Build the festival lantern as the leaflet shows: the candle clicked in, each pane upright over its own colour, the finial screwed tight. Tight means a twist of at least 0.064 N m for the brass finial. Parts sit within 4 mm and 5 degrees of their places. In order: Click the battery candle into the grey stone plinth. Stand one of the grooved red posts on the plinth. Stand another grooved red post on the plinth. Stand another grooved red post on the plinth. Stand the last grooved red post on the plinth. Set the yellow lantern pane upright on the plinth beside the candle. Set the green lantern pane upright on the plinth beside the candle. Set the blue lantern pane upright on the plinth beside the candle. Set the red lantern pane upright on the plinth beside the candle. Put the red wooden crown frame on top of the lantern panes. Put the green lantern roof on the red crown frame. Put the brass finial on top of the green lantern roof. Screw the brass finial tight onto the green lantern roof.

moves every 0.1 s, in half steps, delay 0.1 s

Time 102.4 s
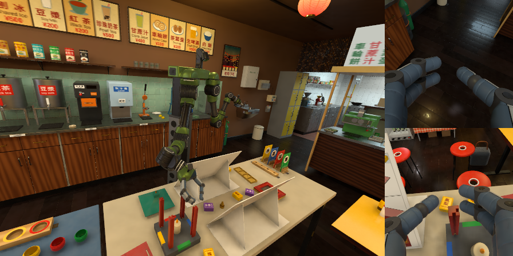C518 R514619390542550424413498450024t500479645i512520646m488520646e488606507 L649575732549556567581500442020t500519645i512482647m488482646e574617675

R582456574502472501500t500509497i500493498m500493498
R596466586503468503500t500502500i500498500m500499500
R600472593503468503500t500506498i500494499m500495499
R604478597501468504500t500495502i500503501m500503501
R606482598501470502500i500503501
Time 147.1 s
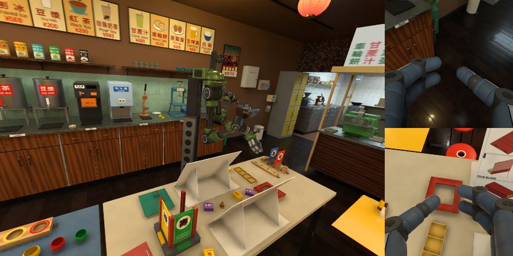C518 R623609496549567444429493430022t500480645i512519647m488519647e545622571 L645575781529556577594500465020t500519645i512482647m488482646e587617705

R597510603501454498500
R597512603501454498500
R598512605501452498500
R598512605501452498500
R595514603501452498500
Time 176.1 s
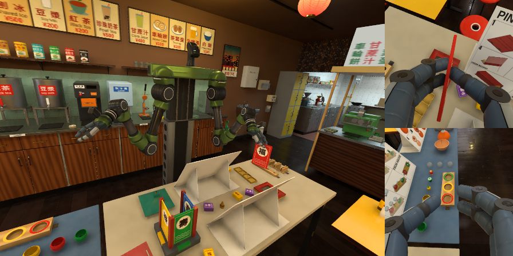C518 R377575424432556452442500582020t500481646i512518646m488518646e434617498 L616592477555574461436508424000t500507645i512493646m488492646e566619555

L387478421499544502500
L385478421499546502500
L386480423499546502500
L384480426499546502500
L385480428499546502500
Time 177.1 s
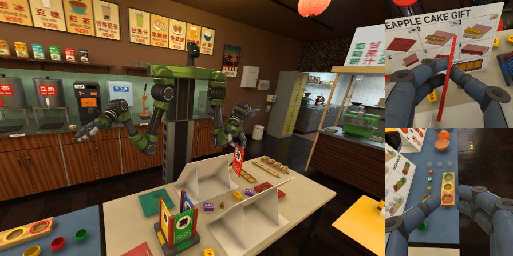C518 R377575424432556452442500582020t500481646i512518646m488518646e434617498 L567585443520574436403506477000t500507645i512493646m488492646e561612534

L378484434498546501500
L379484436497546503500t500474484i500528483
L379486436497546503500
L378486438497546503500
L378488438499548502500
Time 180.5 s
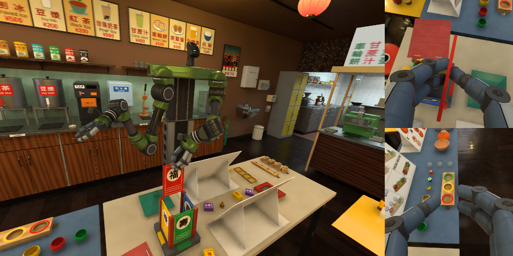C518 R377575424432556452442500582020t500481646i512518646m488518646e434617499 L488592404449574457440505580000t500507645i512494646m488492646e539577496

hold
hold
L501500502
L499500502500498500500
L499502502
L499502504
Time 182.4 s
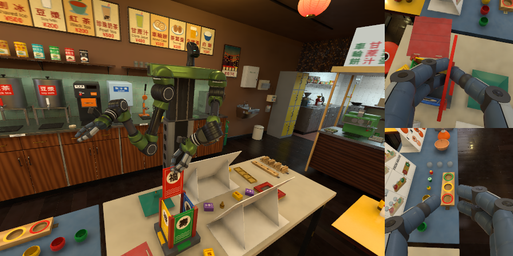C518 R377575424432556452442500582020t500481646i512518646m488518646e434617499 L487596404449574456439505579000t500508645i512494646m488492646e539578497

L503582503
L503598503
L501602504
L501604504
L503602503
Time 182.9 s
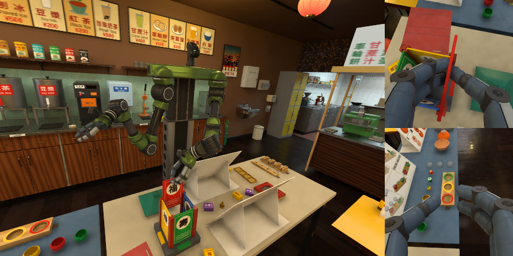C518 R377575424432556452442500582020t500481646i512518646m488518646e434617499 L487613404449574457439504579000t500508645i512494646m488492646e540582499

L503590503
L503574503
L501554504
L501540504
L501522504
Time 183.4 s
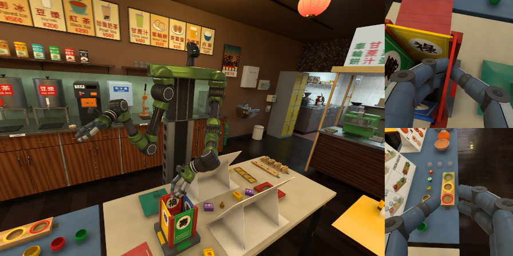C518 R377575424432556452442500582020t500481646i512518646m488518646e434617499 L488631404449574457439504579000t500508645i512494646m488492646e540583500

hold
hold
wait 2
Lt500487494i500516492m500512495
Lt500501500i500501500m500501500
Lt500501500i500499500m500499500
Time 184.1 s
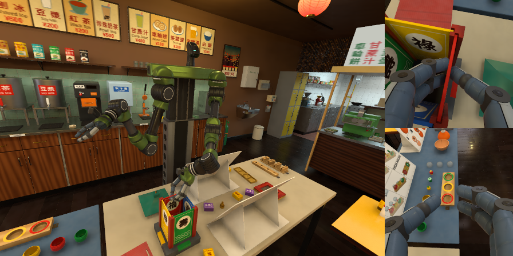C518 R377575424432556452442500582020t500481646i512518646m488518646e434617499 L488634404449574456439504579000t500509645i512494647m488492646e540583499

Lt500502500i500497500m500497500
Lt500503500i500496500m500496500
L499496504t500507500i500491500m500492500
L501478504t500507500
L501454504m500496500
L507424502501498502500i500498500
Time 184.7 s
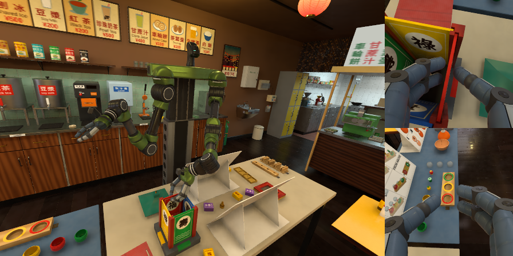C518 R377575424432556452442500582020t500481646i512518646m488518646e434617498 L488633404449574457439504579014t500516645i512485647m488484646e540583500

L513404502502496501500t500504500i500496500m500497500
L534406501504490501500t500512500i500488500m500488500
L558420500506484500500t500514500i500486500m500486500
L589436499509476502500
L613442500511472503500t500505500
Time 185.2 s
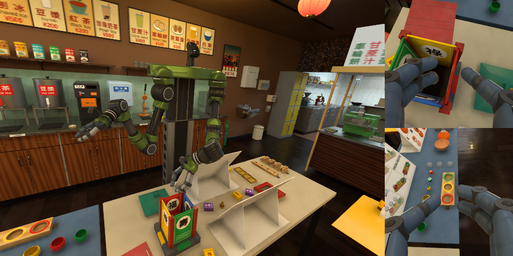C518 R377575424432556452442500582020t500481646i512518646m488518646e434617499 L492617403451575456435502576036t500527646i512475647m488474646e542585500

L627446500511470503500
L634450500511468503500
L637456504511468503500
L635460506511468503500
L638462507509468503500
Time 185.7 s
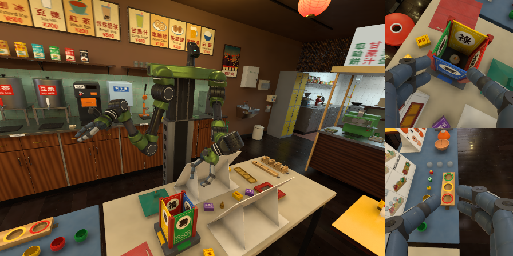C518 R377575424432556452442500582020t500481646i512518646m488518646e434617499 L518606403459578452420495560046t500532645i512469647m488469646e553588503

L639464511509470503500
L639468513508470506500
L641472517508468506500
L641476519508468506500
L640478523509468503500
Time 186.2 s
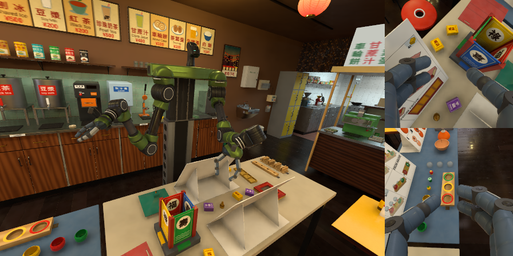C518 R377575424432556452442500582020t500481646i512518646m488518646e434617499 L547600405467580449409489540046t500532645i512469647m488469646e565589505

L640482528509468503500
L638486530509468503500
L639490534507468504500
L638492538507468504500
L636498545507468504500
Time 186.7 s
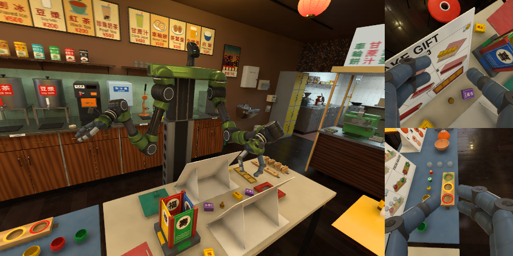C518 R377575424432556452442500582020t500481646i512518646m488518646e434617499 L576596410477582448403484518046t500532645i512469647m488469646e577590509

L634504552507468504500
L630514560507468504500
L624522568509468502500
L616534574509470502500
L607546581508472500500
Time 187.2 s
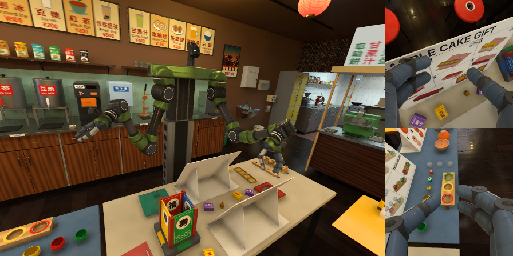C518 R377575424432556452442500582020t500481646i512518646m488518646e434617499 L603598420486584448402480494046t500532645i512469647m488469646e587592517

L596556586508474498500
L589566591507476496500
L581574591507478496500
L575580591509480495500
L570586590509482495500
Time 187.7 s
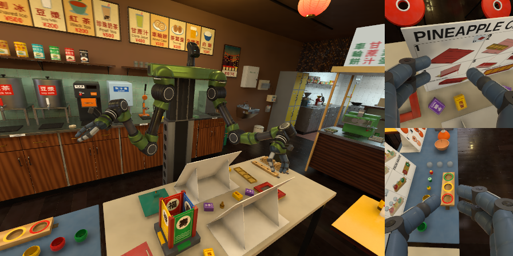C518 R377575424432556452442500582020t500481646i512518646m488518646e434617499 L624610438497587451405482475046t500532645i512469647m488469646e591600529

L568588588511484495500
L566590589511486495500
L563592588513486494500
L559596589513486494500
L557598587513488494500
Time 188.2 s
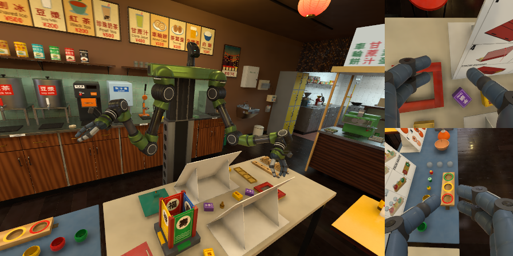C518 R377575424432556452442500582020t500481646i512518646m488518646e434617498 L638629456505590458408487463046t500532645i512469647m488469646e590606541

L555600586513488494500
L556598584513488494500
L551598581513488494500
L547594576513490494500
L537580562511492495500
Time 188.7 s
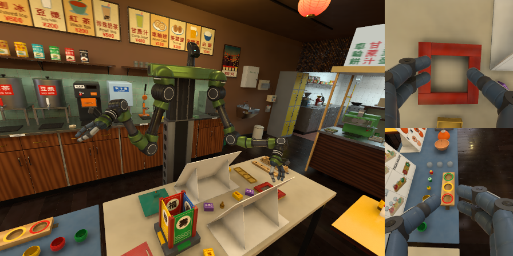C518 R377575424432556452442500582020t500481646i512518646m488518646e434617498 L650649474511594467411494454046t500532645i512469647m488469646e589610549

L529560548509494495500
L517534528
hold
hold
L499500502
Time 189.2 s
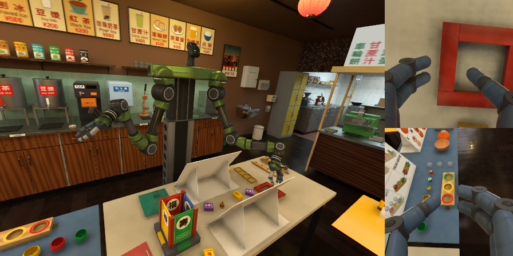C518 R377575424432556452442500582020t500481646i512518646m488518646e434617498 L656661483515595472413499451046t500532645i512469647m488469646e589611552

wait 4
L498500501
hold
hold
L498510499502498499500
L498524499
L497542497
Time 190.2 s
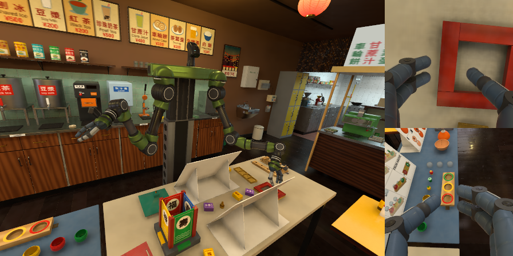C518 R377575424432556452442500582020t500481646i512518646m488518646e434617498 L656663483515595473413500450046t500532645i512469647m488469646e589611552

L499550498t500496500i500505500m500504500
L499548498t500495500
L502540499t500495500i500506500m500504500
L500524500t500495500i500506500m500504500
L501512502t500495500i500505500m500504500
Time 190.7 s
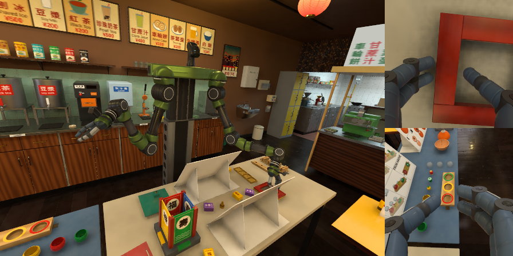C518 R377575424432556452442500582020t500481646i512518646m488518646e434617498 L656672482515595474413500450036t500527645i512474647m488473646e589610551

Lt500495500i500506500m500504500
Lt500495500i500501500m500504500
Lt500495500m500504500
Lt500499500m500504500
Lt500501500m500504501
Lt500493498i500506498m500504499
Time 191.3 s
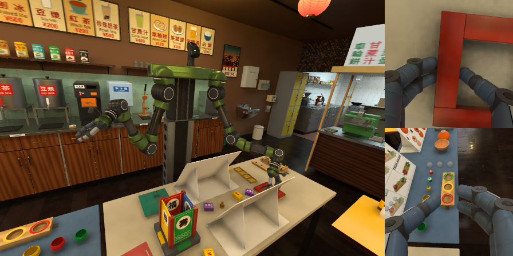C518 R377575424432556452442500582020t500481646i512518646m488518646e434617498 L656673482516595474413500450027t500521646i512477647m488478647e589610551

Lt500481492i500515495m500513496
L498498501t500471485i500523491m500521491
L498486501t500470484i500525490m500523490
L498472501m500524490
L501458502t500472486
L501454502
